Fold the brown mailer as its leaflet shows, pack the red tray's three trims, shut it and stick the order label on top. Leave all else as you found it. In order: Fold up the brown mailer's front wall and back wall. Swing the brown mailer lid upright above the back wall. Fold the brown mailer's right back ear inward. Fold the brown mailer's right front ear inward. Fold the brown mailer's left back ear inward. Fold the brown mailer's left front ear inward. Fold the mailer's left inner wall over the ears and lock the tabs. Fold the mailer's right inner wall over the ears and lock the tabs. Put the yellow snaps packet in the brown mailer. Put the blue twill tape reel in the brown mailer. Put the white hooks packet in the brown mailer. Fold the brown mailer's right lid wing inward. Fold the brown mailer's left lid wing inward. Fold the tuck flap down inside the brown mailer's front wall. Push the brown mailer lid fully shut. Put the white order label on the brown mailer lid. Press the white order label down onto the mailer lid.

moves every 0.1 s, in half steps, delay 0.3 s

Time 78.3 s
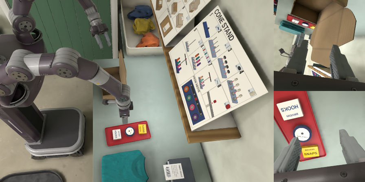C556 R503743365504600501488499599073e448639365 L470715468537555425588506548043e416625492

R508498489 L496490497
hold
hold
hold
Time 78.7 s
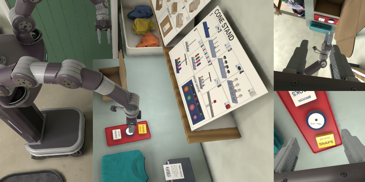C556 R511743355505600501499499600080e451646360 L469707466512550414599505516043e421628492

hold
L497498499
R497500499
hold
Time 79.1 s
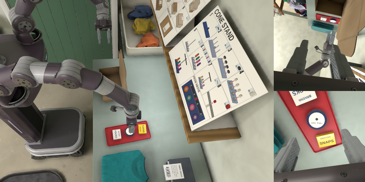C556 R511743354505600500500500600080e451646360 L469707466510550414599504514043e421628492

R497498499 L497498499
hold
hold
B503497503
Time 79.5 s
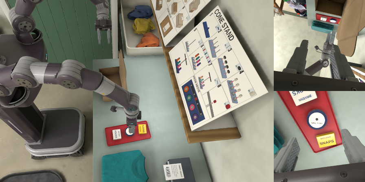C556 R511743354505600500500500600080e451646360 L469707466510550414599504514043e421628492

B511490510
B520483517
B522481518
B515487512
hold
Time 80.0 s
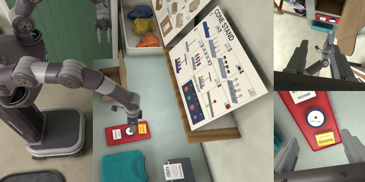C556 R514743355506600500498500600080e454646359 L469706466511550414599504515043e422628491

hold
hold
hold
hold
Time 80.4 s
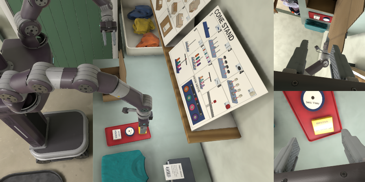C556 R525745355504600501495499600080e463646358 L477707464514550415598505519043e426628489

hold
hold
hold
hold
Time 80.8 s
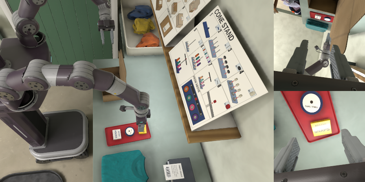C556 R523743356505600500495500600080e463646358 L475707465514550414598504519043e426628489

hold
R504530500500500500497
R512558501500498500500
R513568503500498500497
